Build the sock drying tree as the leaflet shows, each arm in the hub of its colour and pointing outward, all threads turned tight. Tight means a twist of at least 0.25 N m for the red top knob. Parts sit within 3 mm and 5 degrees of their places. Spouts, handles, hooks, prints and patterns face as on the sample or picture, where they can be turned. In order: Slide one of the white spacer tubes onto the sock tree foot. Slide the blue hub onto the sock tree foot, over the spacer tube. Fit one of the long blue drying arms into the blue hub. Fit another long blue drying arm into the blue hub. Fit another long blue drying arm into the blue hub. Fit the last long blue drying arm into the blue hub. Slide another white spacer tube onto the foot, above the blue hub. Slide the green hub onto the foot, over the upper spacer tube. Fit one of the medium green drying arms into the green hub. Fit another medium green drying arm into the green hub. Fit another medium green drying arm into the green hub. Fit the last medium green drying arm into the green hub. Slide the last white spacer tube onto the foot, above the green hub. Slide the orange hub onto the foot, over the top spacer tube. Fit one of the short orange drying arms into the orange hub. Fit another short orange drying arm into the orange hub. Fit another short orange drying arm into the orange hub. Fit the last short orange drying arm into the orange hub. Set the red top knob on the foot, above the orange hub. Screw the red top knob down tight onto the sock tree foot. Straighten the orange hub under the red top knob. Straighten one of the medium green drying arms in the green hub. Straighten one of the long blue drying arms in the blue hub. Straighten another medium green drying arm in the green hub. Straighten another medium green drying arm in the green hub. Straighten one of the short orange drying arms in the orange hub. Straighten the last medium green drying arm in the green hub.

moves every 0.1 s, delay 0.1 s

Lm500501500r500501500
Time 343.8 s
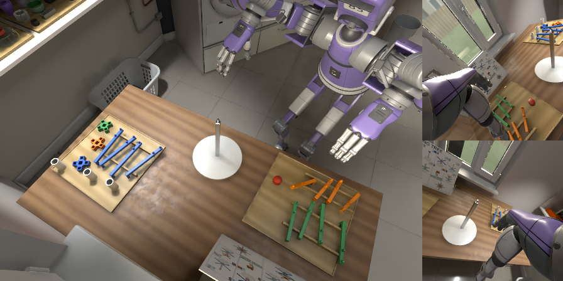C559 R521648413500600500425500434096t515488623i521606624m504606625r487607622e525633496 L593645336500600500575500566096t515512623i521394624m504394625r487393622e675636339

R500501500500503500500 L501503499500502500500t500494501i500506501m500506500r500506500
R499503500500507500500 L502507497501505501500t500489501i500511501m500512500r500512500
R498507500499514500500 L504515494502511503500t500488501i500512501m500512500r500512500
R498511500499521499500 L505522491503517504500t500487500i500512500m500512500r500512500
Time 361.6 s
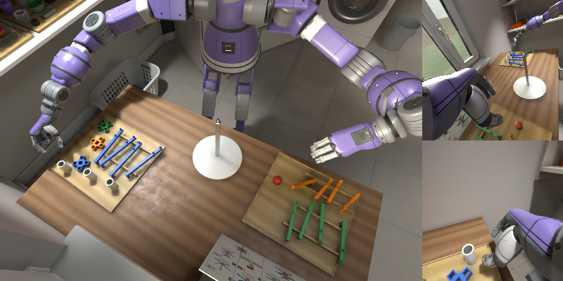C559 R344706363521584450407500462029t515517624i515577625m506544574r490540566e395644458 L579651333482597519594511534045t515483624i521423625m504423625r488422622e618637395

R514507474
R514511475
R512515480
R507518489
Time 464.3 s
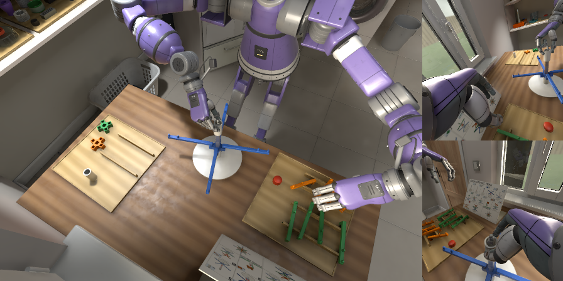C559 R504671366553585492486500401013t516527625i515565626m506545563r490543556e431614446 L574651301483596521595511528045t515483624i521423625m504423625r488422622e627635359

R500541500
R500535500
R500528500
R500518500
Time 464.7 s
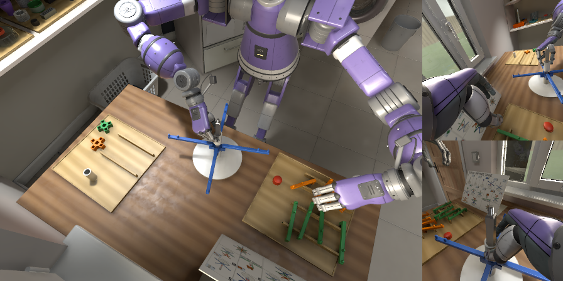C559 R504688366553585492486500401013t516527625i515565626m506545563r490543556e431626445 L574652301483596521595511528045t515483624i521423625m504423625r488422622e627635359

R500511500
hold
hold
Rt501512497i502487497
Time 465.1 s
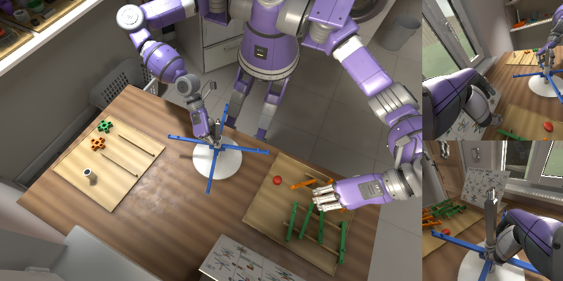C559 R504693365553585492486500401013t516527625i515565626m506545563r490543556e432630445 L574651301483596521595511528045t515483624i521423625m504423625r488422622e627635359

Rt500505499i500495499
Rt500499500i500501500
hold
Rt500498500i500501500
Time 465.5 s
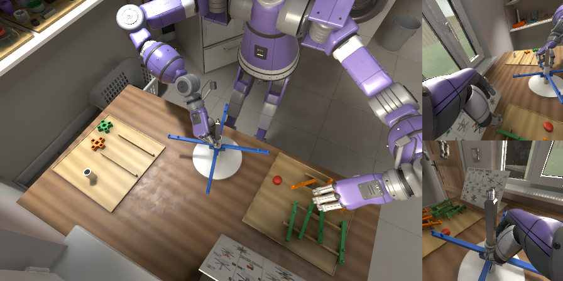C559 R504693365553585492485500401016t516526625i515567626m506545563r490543556e432630445 L574651301483596521595511528045t515483624i521423625m504423625r488422622e627635359

R500501500t500498500i500502500
Rt500496500i500505500
Rt500492500i500509500m500499505r500498505
Rm500500506r500497506
Rm500500506r500498508
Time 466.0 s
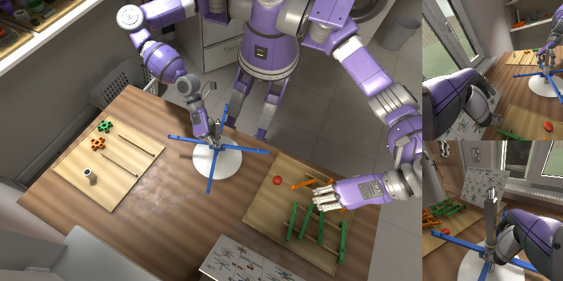C559 R504693366553585492485500401022t516522625i515572626m506545564r490543557e432630445 L574651301483596521595511528045t515483624i521423625m504423625r488422622e627635359

Rt500499500m500500506r500499506
Rm500499505
Rm500499504
R498497500r500500501
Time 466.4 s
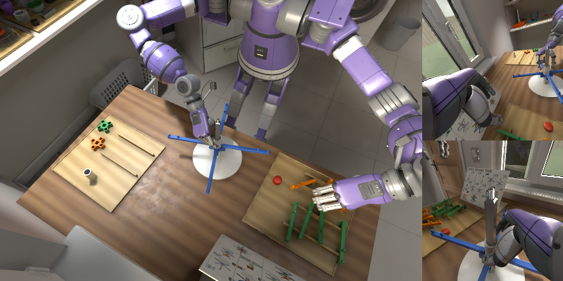C559 R504693366553585492485500401028t516517625i515577626m506544572r490540565e432630445 L574651301483596521595511528045t515483624i521423625m504423625r488422622e627635359

R495494501
R489490502e496485506
R483487503
R475484505500502500500
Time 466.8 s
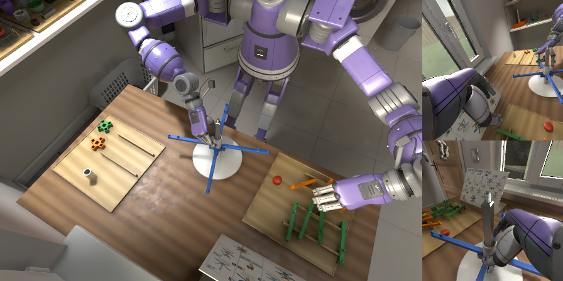C559 R502690366553585492485500401028t516517625i515577626m506544574r490540566e431625447 L574652301483596521595511528045t515483624i521423625m504423625r488422622e627635359

R468484507500506500500t500499500
R459486510500512500500t500493500i500506500
R452490512500518500500t500488500i500512500
R445494513500523499500t500484500i500516500e497499541
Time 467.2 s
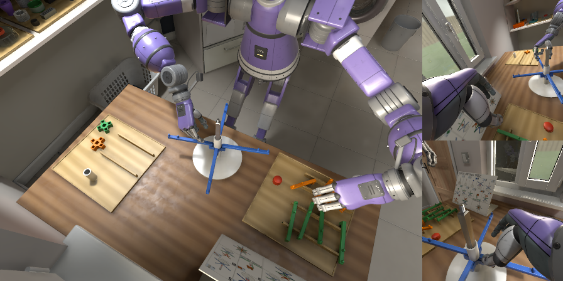C559 R489684368552585487477500403030t516516625i515578626m506544574r490540566e428621456 L574651301483596521595511528045t515483624i521423625m504423625r488422622e627635359

R440497513500525499500
R436498511500523500500i500506499
R435501509501521500500
R435502508500518501500
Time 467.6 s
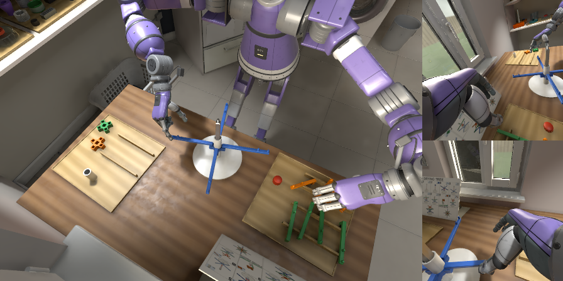C559 R465683372546584471447500415053t516501625i515593626m506544574r490540566e427622473 L574651301483596521595511528045t515483624i521423625m504423625r488422622e627635359

R435503507500515501500
R436505507500513500500e502498512
R436506507500512500500e501496507
R437508509500510500500
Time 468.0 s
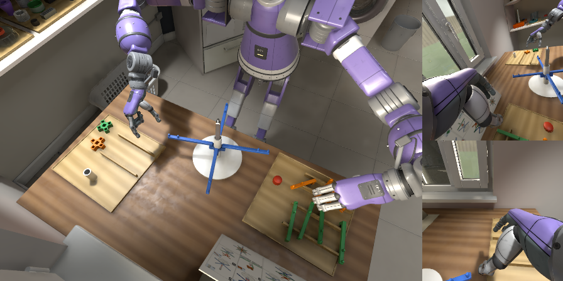C559 R435684374537584461428500431054t515500625i515594625m506544574r490540566e428621481 L574651301483596520595511528045t515483624i521423625m504423625r488422622e627635359

R436511511500508500500
R437512513500507501500
R438515516500506501500
R441517520500505500500
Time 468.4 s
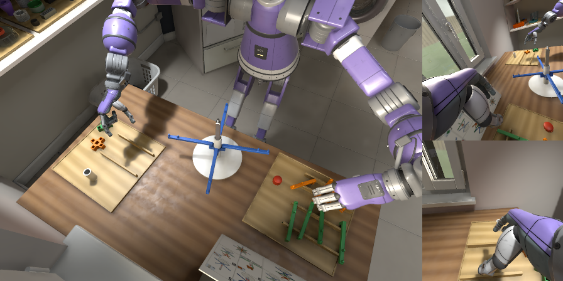C559 R412688377533584457421500439054t515500625i515594625m506544574r490540566e428621481 L574651301483596521595511528045t515483624i521423625m504423625r488422622e627635359

R445519524500505500500
R450522531500504501500
R455526537500504501500
R463529545500503500500
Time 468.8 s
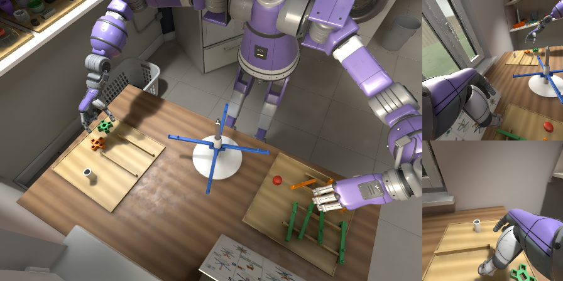C559 R387697387530584455417500444054t515500625i515594625m506544574r490540566e428627480 L574651301483596521595511528045t515483624i521423625m504423625r488422622e627635359

R472530550500503500500
R482528550500503501500
R489527548500503501500
R495521538500502500500e507513517
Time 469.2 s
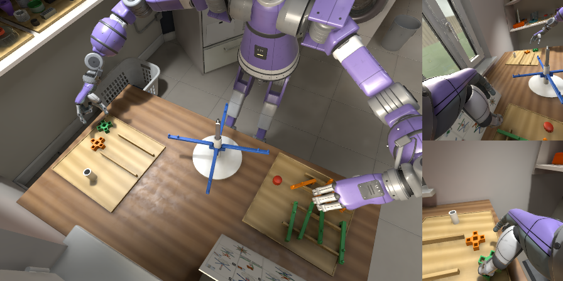C559 R376707404528584454415500448054t515500625i515594625m506544574r490540566e429633485 L574651301483596521595511528045t515483624i521423625m504423625r488422622e627635359

R499514526500501500500e506510514
R500509515500501500500
hold
hold
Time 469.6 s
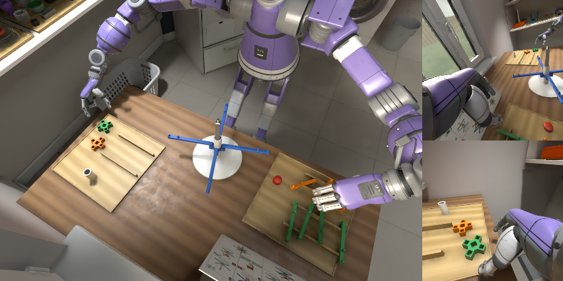C559 R374714416527584453414500450054t515500625i515594625m506544574r490540566e431636491 L574651301483596521595511528045t515483624i521423625m504423625r488422622e627635359

hold
R501500500
hold
R501500499
R502501494
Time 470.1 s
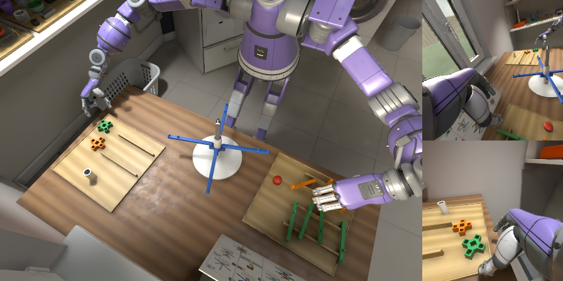C559 R374714416527584453413500450054t515500625i515594625m506544574r490540566e431636491 L574651301483596521595511528045t515483624i521423625m504423625r488422622e627635359

R504503486
R507505477
R509508472
R508512475
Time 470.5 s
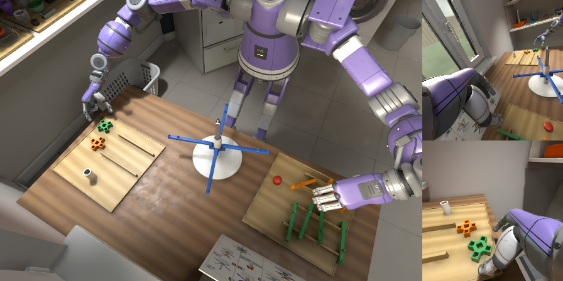C559 R376715409527584453413500450054t515500625i515594625m506544574r490540566e431638488 L574651301483596521595511528045t515483624i521423625m504423625r488422622e627635359

R506516482
R503518490
R501517496
R500512500e505515497
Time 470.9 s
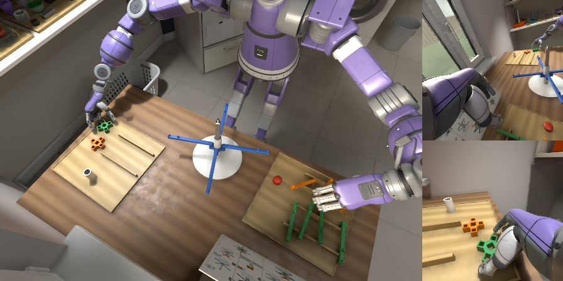C559 R379722403527584453413500450054t515500625i515594625m506544574r490540566e431642482 L574651301483596521595511528045t515483624i521423625m504423625r488422622e627635359

R500507501
hold
R500501500
Ri500497501
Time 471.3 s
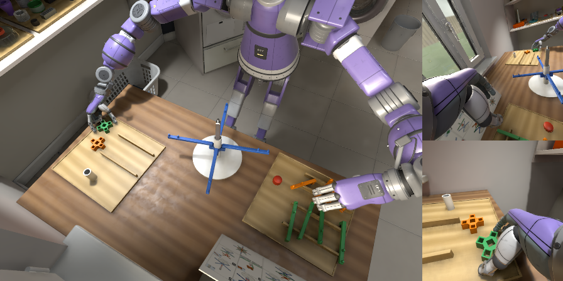C559 R379724403527584453413500450054t515500625i515594625m506544574r490540566e433647482 L574651301483596521595511528045t515483624i521423625m504423625r488422622e627635359

Rt500504499i500494500
Rt500504500
Rt500504500
Rt500505500i500495500
Ri500494500
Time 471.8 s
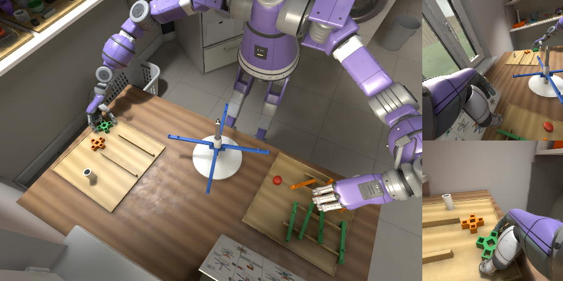C559 R379724403527584453413500450047t516504624i515588625m506544574r490540566e433647482 L574651301483596521595511528045t515483624i521423625m504423625r488422622e627635359

Rt500504500i500494500
Rt500505500i500499500
Ri500496500
Rt500510500i501490500m500500497r500500498
Rt500514499i501484499r500500497
Rm500500497
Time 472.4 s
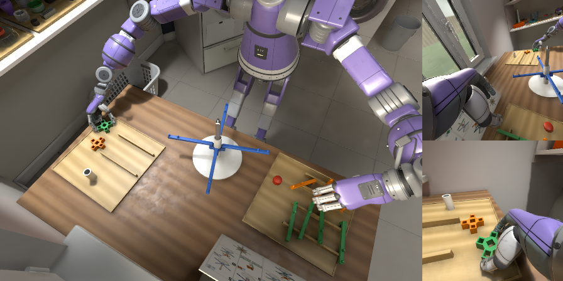C559 R379724403527584453413500450040t515508624i515583625m506544572r490540564e433647482 L574651301483596521595511528045t515483624i521423625m504423625r488422622e627635359

Rt501516499i501485498m500500497r500500497
Rm500500497r500500497
Rm500500497
Rm500500497r500500497
R500497500
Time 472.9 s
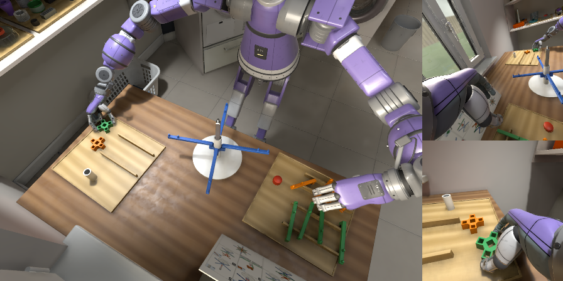C559 R379724403527584453413500450040t515508624i515582625m507544568r490540561e433647482 L574651301483596521595511528045t515483624i521423625m504423625r488422622e627635359

R500493500i501485499m500500497r500501497
R502485499500498500500
R506479497500495500500m500500497r500501498
R514473494500489500500
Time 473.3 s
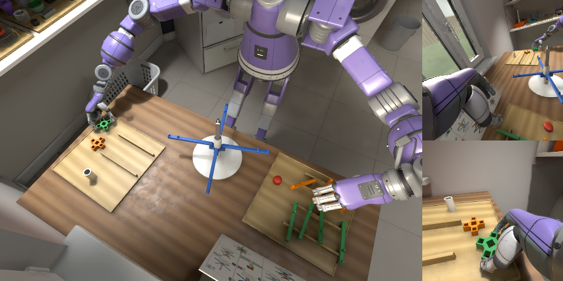C559 R379720403528584454414500448040t515508624i515582625m507544565r490541557e432644483 L574651301483596521595511528045t515483624i521423625m504423625r488422622e627635359

R524470490500483500500
R534468485500476500500m500501499r500501499
R542469481500471499500
R547469479500469499500
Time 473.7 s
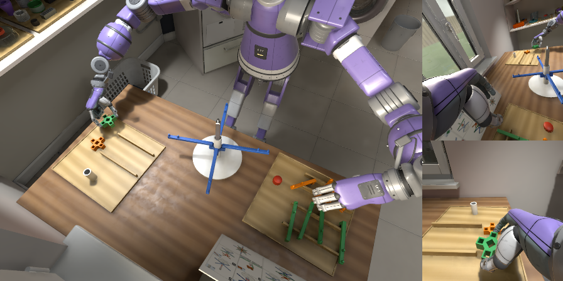C559 R391708399539584463431500428040t515508624i515582625m507545563r490542556e431638487 L574651301483596521595511528045t515483624i521423625m504423625r488422622e627635359

R549469478500469500500
R551469479500471500500e496493492
R552470479500473499500e496494489
R552470479500475499500e497496488
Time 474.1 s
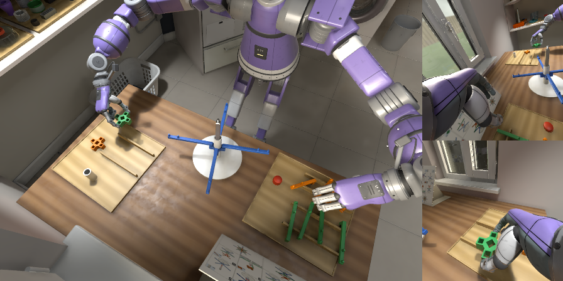C559 R412696392551584482467500406040t515508624i515582625m507545562r490542556e430635485 L574652301483596521595511528045t515483624i521423625m504423625r488422622e627635359

R553471479500477499500e497498486
R555472479500480499500
R556472480500482499500
R556472480500485499500
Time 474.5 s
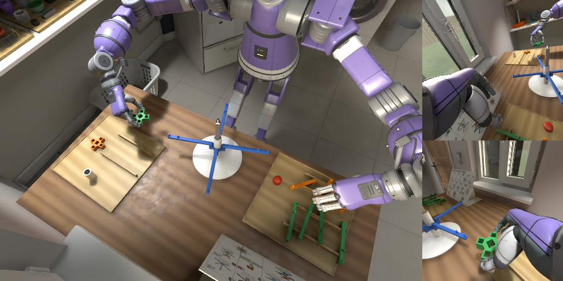C559 R435684385554584499497501400040t515508624i515582625m507545562r490542556e429634480 L574652301483596521595511528045t515483624i521423625m504423625r488422622e627635359

R555473481500487500500
R556474482500489500500
R556474482500490499500e498498477
R557475481500490499500e499498472
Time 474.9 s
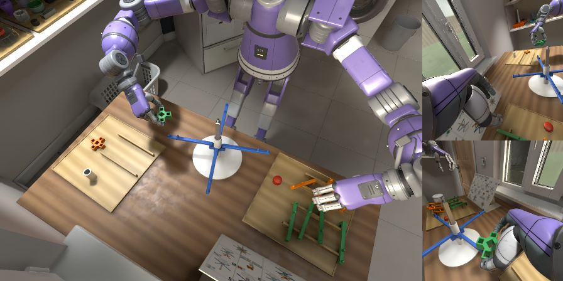C559 R458673379553584509515501401040t515508624i515582625m507545562r490542556e428634473 L574651301483596521595511528045t515483624i521423625m504423625r488422622e627635359

R557475481500490499500e500498467
R556474481500489500500
R556475481500487500500
R554476481499485499500
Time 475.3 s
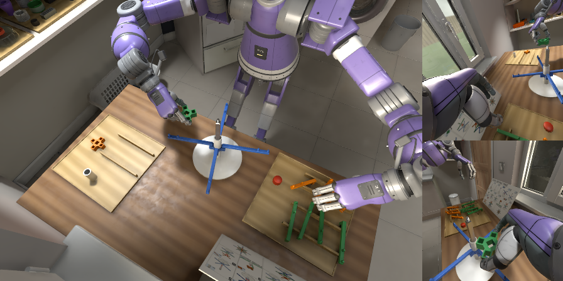C559 R481663372551584517530501405040t515508624i515582625m507545562r490542556e429633460 L574652301483596521595511528045t515483624i521423625m504423625r488422622e627635359

R551478482500485499500
R544483484500486500500
R533491488500489500500e512496467
R520499493500493499500
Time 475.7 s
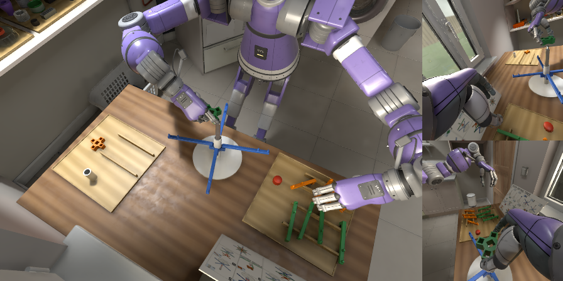C559 R501655366547584527549501413040t515508624i515582625m507545562r490542556e434633440 L574651301483596521595511528045t515483624i521423625m504423625r488422622e627635359

R509503497500496499500
R502504499
R500501500499500500500
R500500500
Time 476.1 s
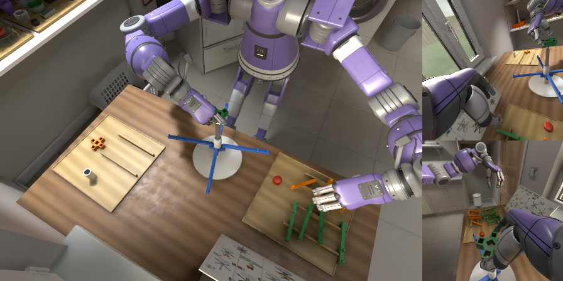C559 R505656365546584530554501416040t515508624i515582625m507545562r490542556e437633435 L574652301483596521595511528045t515483624i521423625m504423625r488422622e627635359

R500500500
hold
R500501500
R500502500
R500504500
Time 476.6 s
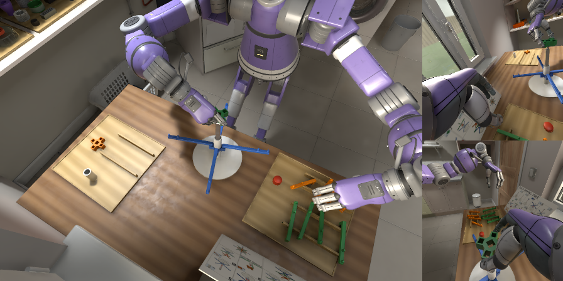C559 R505656365546584529553500415040t515508624i515582625m507545562r490542556e437633435 L574651301483596521595511528045t515483624i521423625m504423625r488422622e627635359

R500507500501500500500
R500510500
R500512500
R500514500
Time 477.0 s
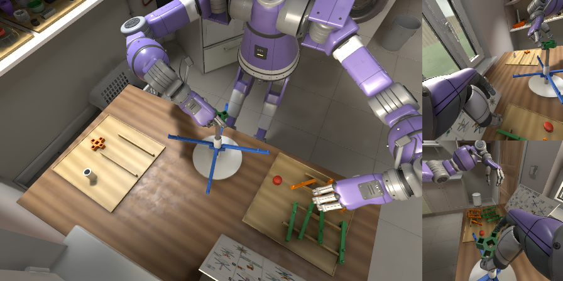C559 R505659365546584530553501415040t515508624i515582625m507545562r490542556e437634435 L574651301483596521595511528045t515483624i521423625m504423625r488422622e627635359

R499517500
R499523500
R500530500
R500535500e502513504
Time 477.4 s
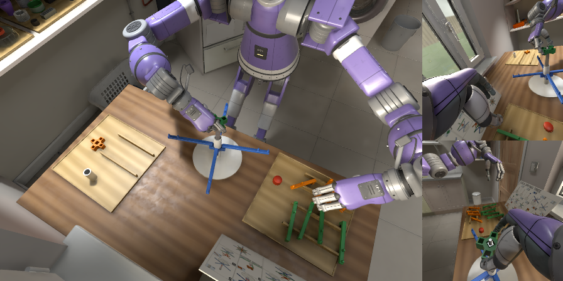C559 R504667365546584530553501415040t515508624i515582625m507545562r490542556e437638436 L574651301483596521595511528045t515483624i521423625m504423625r488422622e627635359

R500539500
R500537501
R500530500
R500520500
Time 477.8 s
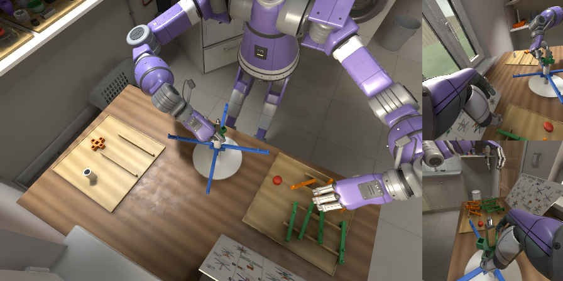C559 R505682365546583530553501415040t515508624i515582625m507545562r490542556e438644438 L574651301483596521595511528045t515483624i521423625m504423625r488422622e627635359

R500511500
R500505500
hold
R500501500500500501500
hold
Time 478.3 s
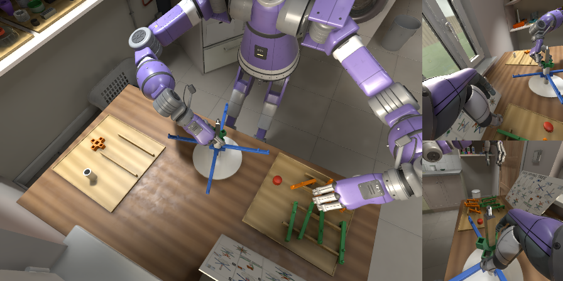C559 R505686365546583530553501415040t516508624i515582625m507545562r490542556e439647438 L574651301483596521595511528045t515483624i521423625m504423625r488422622e627635359

hold
hold
Lt500501501i500497501m500499501
Lt500509502i501489502m500494502r500509497
Lt500519501i502480501m501484502r501524485
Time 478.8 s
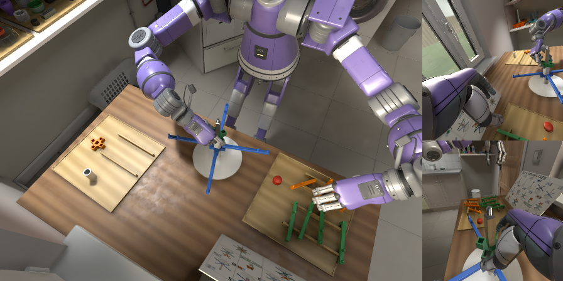C559 R505686365546584530553501415040t516508624i515582625m507545562r490542556e439647438 L574651301483596521595511528047t515484625i521421626m504422625r488423622e627635359

Lt501524498i502479499m502476500r502537461
Lt501520497i502482497m502477499r502528454
Lr502513465
hold
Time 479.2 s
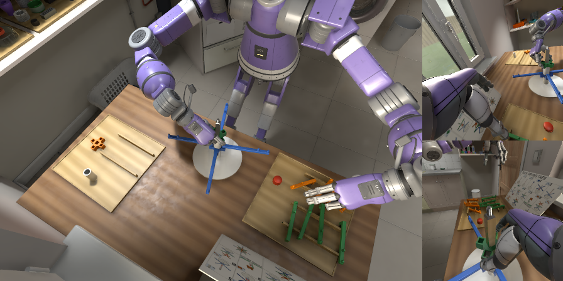C559 R505686365546584530553501415040t516508624i515582625m507545562r490542556e439647438 L574651301483596521595511528096t515510624i523397625m506397626r490461579e627635359

Lm500498499r500500494
Rt499514499i501486499r500501500 Lt500499500i500501500m500501499r500499495
Rt500506500i501494500 L500501500500497500500t500494501i500506501m500507499
Rt500499500i500501500r500499500 L500504500500492500500t500488501i500511501m500512500
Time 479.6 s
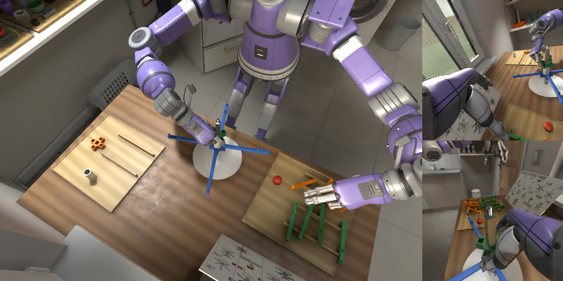C559 R505686365546584530553501415040t516508624i515582625m507545562r490543556e439647438 L574651301483596521595511528096t516511623i524395625m506395625r490460567e627635359

Rt500499500r500499500 L501508499499485499500t499485501i500514500m500513500
Rt500498500i500502500 L502512499499477498500t499487500i500512500m500513500
Rt500498500i500502500 L502517499499470498500t500488500i500511500m500512500
Rt500496500i500504500 L502521499499466498500t500486500i500513500m500512500
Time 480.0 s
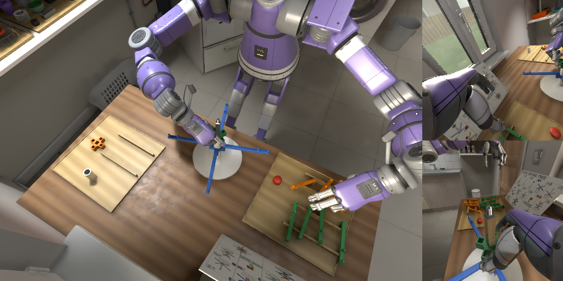C559 R505686365546584530553501415044t516506624i515584625m507545562r490542556e439647438 L574655300481597515586509551069t515495624i524411625m506411625r490460566e633637364

Rt499493500i499508500m500499505r500499504 L502524498499464498500t500486500i500512500m500512500
Rt499495500m500499506r500498506 L501527498499465498500t500488500i500512500m500512500
R498498499t499498500i500505500m500500506r500498506 L501530498499465498500t500491500i500512500m500512500
R496495498m500500506r500499506 L501531498500464498500t500498500i500501500m500504500
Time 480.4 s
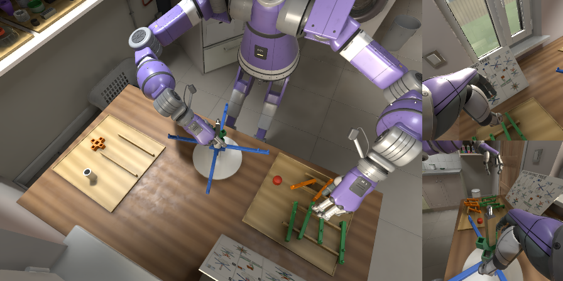C559 R505686365546584530553501415053t515500624i515592626m507544567r490540560e439647438 L575666299480598503551508586039t515480624i524426625m506426625r490460566e644637373

R492491495m500500505 L501532497500464498500t501488497i499507498m500506498r500500499
R488488493m500499504r500501503 L501534496501464497500t500499500i500503500m500503500r500499500
R482485491 L501535495501463497500t500498500
R477483491499500500500m500500501r500500501 L501535495501463497500t500496500i500501500m500502500
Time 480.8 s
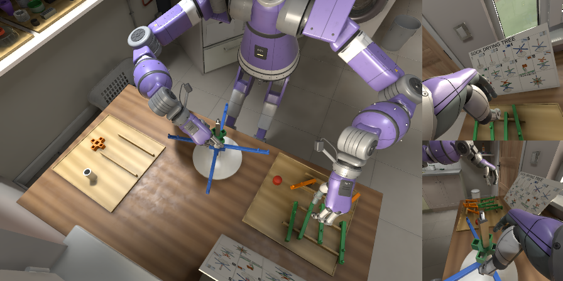C559 R501682363546584530553501415053t515500624i515593626m507543573r490540565e439645437 L576679298484599495504506600025t515473623i523433625m506432625r490460566e643642374

R469481496498499502500 L501535495501463498500t502477493i499510497m500510496r500500498
R462480502497499503500t500501500m500500501e491485509 L501534496502463498500t500500501i500500501m500501500r500501500e464527490
R455478508495498504500t500506500i500494500e489483515 L501532496503463498500i501498501m500498502
R450479513495498505500t500512500i500489500e488485520 L501530496503464497500
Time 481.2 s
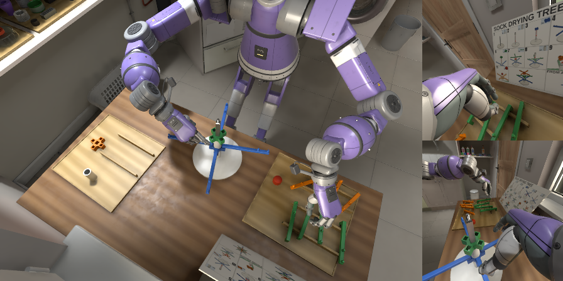C559 R487674361543586527554500416052t515501624i515593626m507543574r490540566e437641438 L577693296490599490454504589012t516464622i523437625m506437624r490460565e632654370

R447478517494498505500t500512500i500489500e488486523 L500528497503466498500m500498501
R445478519494499506500t500511500i500489500e489486524 L500525498502469498500
R447477519493499506500t500503500i500497500m500500499e491486523 L500517498502476499500
R446478519494499506500t500498500m499500500e493487521 L500512499502483499500
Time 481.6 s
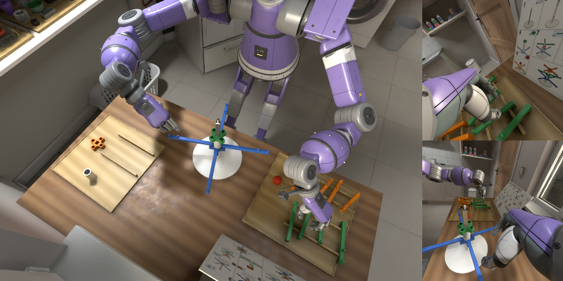C559 R465665367536591520556496417032t515514625i515579626m507543574r490540566e432635447 L577704294496599490420503559024t515473625i524434625m506434625r490460566e616661366

R447478519494499505500t500502500i500498500e494487518 L500507499501491500500
R446478520494500505500i500495500 L500502499500496500500
R451481519494500505500t500500499i500499500
R455483517495500505500t500501500i500498500m501500500
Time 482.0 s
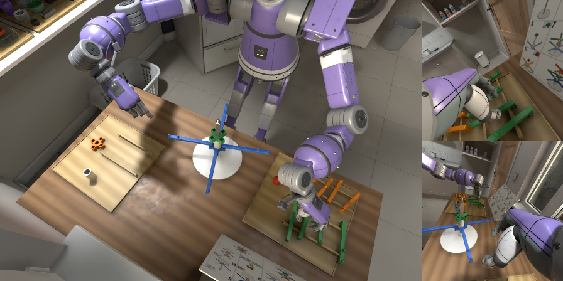C559 R442657374530595511557492418029t515516625i515577626m506543574r490540566e429629455 L577706294498600491413502549024t515473625i524434625m506433625r490460566e609663365

R465487513497500503500t500501500i499500500
R476491508498500502500
R488495504
hold
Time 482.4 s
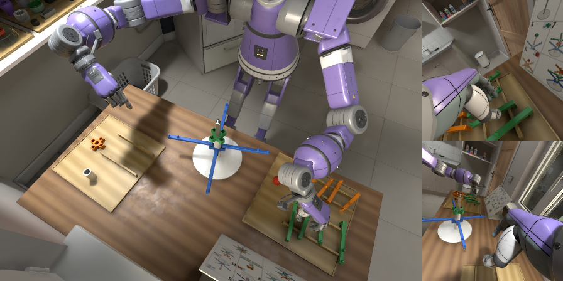C559 R429652378526596506557489419029t515516624i515577626m507543574r490540566e428627458 L577706294498600491413502549024t515473625i524434625m506433625r490460566e609663365

Ri501500500
hold
hold
L499503496
L498507491
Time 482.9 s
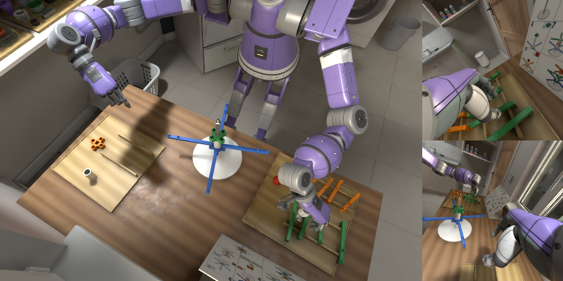C559 R429651378526596506557490419028t515516624i515577626m507543574r490540566e428626458 L577706294498600491413502549024t515473625i524434625m506433625r490460566e609663365

L497514486
L497520483
L497523486
L498522492
